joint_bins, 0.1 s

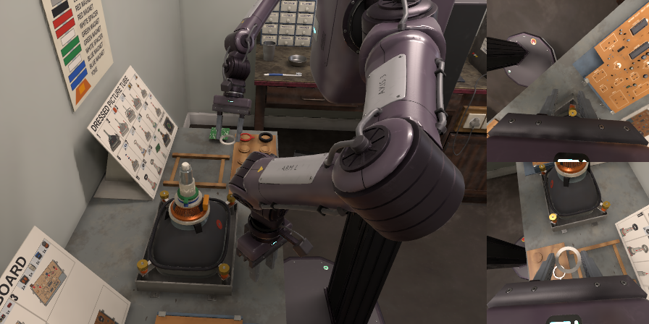R joints 54 77 -100 119 -29 -3 -140, 329 -186 183, 12 52 -84, 97 -23 0, 50. L joints 77 74 -126 125 -49 -29 -97, 254 282 160, 0 0 -100, 76 66 0, 38. Torso joints 881. Base. Camera 322 775 834, -3 -79 -61, -100 3 2

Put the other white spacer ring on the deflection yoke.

134 117 134 132 116 123 141 98 128 128 128 128 128 128 128 88 128 128 128 128
